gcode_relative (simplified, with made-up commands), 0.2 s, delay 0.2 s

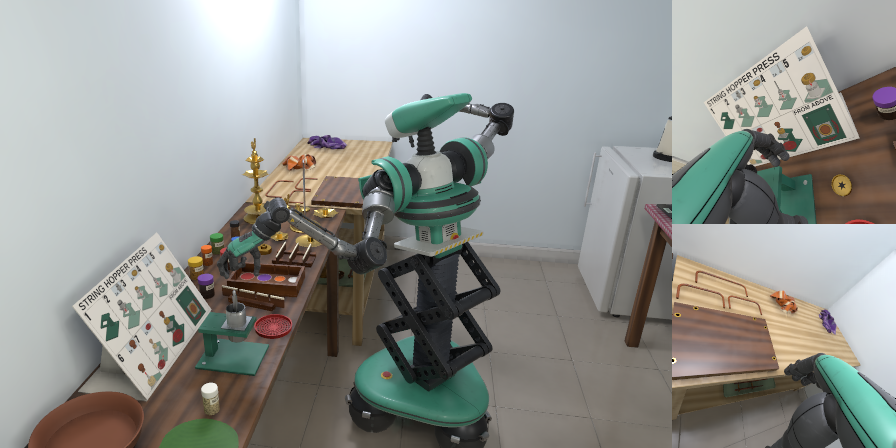R 515 -338 1067, 0 0 -100, 100 0 0, 96, tips 15 -12 123, 21 106 124, 4 106 125, -13 107 122, -28 104 102. L 40 780 983, 2 6 -100, -46 -89 -6, 67, tips 15 -4 124, 24 -86 125, 6 -87 125, -10 -41 63, -22 -40 57. Base. Camera -1210 1427 1748, 72 -57 -41, -62 -78 0

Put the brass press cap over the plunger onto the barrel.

T2 G91 G1 X36.4 Y-28.5 Z-7.7 A-0.5 B0.2 C-3.3 S70.3
T2 M100 (thumb) -1.0 -0.5 -0.1
T2 M100 (little) 1.1 0.6 1.3
